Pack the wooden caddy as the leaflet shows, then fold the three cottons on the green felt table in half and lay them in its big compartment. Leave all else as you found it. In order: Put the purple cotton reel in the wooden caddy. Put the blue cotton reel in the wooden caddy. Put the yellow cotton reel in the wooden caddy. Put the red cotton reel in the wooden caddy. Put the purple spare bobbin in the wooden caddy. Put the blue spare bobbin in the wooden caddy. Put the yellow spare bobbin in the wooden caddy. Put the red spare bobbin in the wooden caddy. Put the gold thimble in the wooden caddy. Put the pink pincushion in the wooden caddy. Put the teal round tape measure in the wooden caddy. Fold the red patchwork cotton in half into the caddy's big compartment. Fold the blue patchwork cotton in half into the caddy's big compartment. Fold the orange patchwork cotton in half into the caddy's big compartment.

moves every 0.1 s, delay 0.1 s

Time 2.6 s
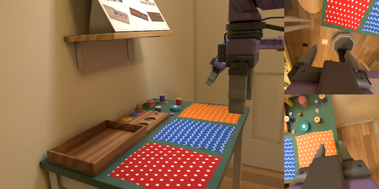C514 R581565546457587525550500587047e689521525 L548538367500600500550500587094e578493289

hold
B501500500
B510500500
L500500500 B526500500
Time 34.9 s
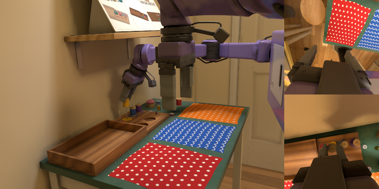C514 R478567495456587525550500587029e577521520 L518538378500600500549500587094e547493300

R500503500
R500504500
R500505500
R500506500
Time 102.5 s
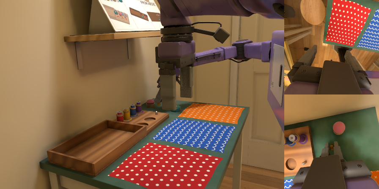C514 R515580534457587525550500587017e620525541 L518538378500600500550500587094e547493300

R493490463500500500497
R493496458500500500497
R493499458500500500497
R493500463500500500497e481502496
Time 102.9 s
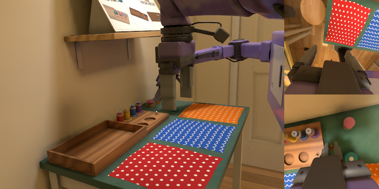C514 R513578520457587525550500587017e613524540 L518538378500600500549500587094e547493300

R494500468500500500497
R495501473500500500497
R496502477
R497502482
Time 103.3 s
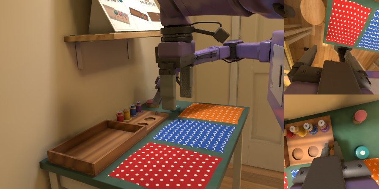C514 R511578509457587525550500587017e607524539 L518538378500600500549500587094e547493300

R498501487
R499501492
R499500495
R500501498
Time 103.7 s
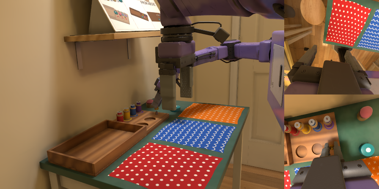C514 R511579506457587525550500587017e604524538 L518538378500600500550500587094e547493300

R500501499
hold
R500501500
hold
hold
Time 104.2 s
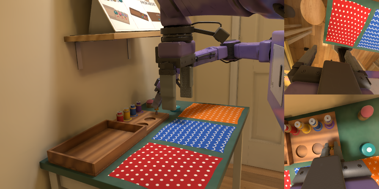C514 R511579505457587525550500587017e604524538 L518538378500600500549500587094e547493300

hold
R499500500
R499501500
R499502500
R500503500
R500503500
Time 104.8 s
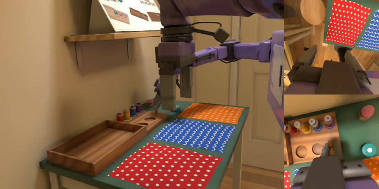C514 R510580505457587525550500587017e604524538 L518538378500600500549500587094e547493300

R500503500500500500497
R500504500500500500497
R500505500500500500497
R500506500500500500497
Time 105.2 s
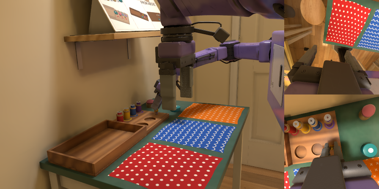C514 R510581505457587525550500587017e604525537 L518538378500600500549500587094e547493300

R501506500500500500497
R501506500500500500497
R501506500500500500497
R500505500500500500497
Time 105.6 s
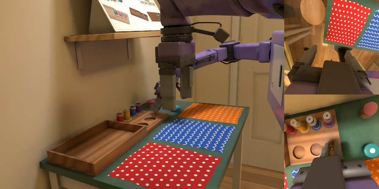C514 R510583505457587525550500587017e604525537 L518538378500600500549500587094e547493300

R500503500500500500497
R500502500500500500497
R500501500500500500497
R500501500500500500497
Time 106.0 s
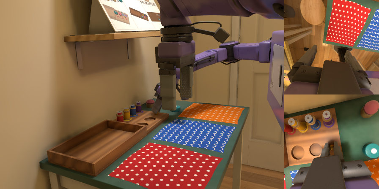C514 R510585505457587525550500587017e604526537 L518538378500600500549500587094e547493300

R500500500500500500497
R500500500500500500497
hold
hold
R500500500500500500513
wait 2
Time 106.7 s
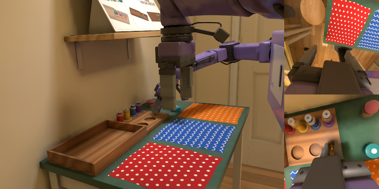C514 R510585505457587525550500587030e603526537 L518538378500600500549500587094e547493300

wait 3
R501494499e501502500
R502488499500500500503
R504482500
R505481504500500500508
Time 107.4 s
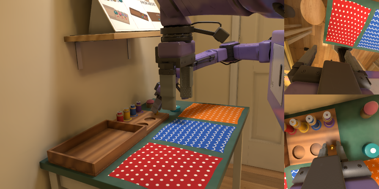C514 R511582505457587525550500587033e604525538 L518538378500600500549500587094e547493300

R504485517
R503491532500500500507
R502497545
R502499551500500500506e522502505
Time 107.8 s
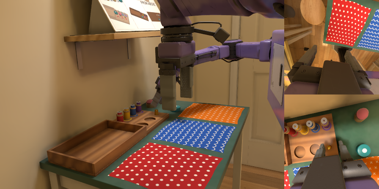C514 R512577512457587525550500587047e610523540 L518538378500600500549500587094e547493300

R501499551e520504504
R501499548500500500506
R501499544
R500501540
